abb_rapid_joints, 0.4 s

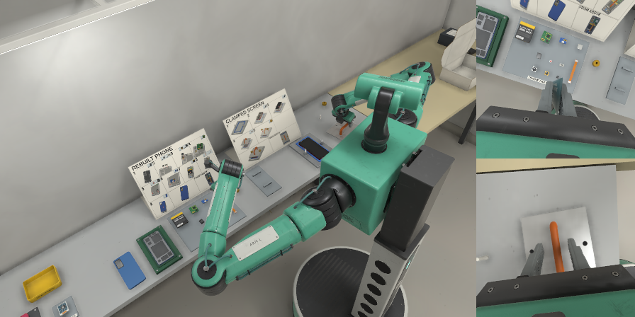R joints 87 78 -114 117 -123 86 137, 434 -526 59, -2 -46 -89, -100 2 1, 42. L joints 65 74 -59 134 -111 86 -123, 485 329 236, 41 0 -91, -1 -100 -1, 11. Torso joints 652. Base. Camera -288 865 1357, 54 -45 -71, -71 -70 -9
T_ROB_R: MoveAbsJ [87.0,78.3,-114.0,116.6,-123.1,85.9,137.2], vmax, fine, tool0;
T_ROB_R: g_MoveTo 42.2;
T_ROB_L: MoveAbsJ [64.5,74.2,-58.9,134.4,-111.0,86.2,-123.3], vmax, fine, tool0;
T_ROB_L: g_MoveTo 11.4;
Set_torso [651.6];
Set_base [0.0,0.0,0.0];

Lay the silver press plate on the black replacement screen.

T_ROB_R: MoveAbsJ [85.3,77.5,-114.5,115.7,-124.1,84.3,138.3], vmax, fine, tool0;
T_ROB_L: g_MoveTo 9.8;
Set_base [0.0,-0.1,0.0];
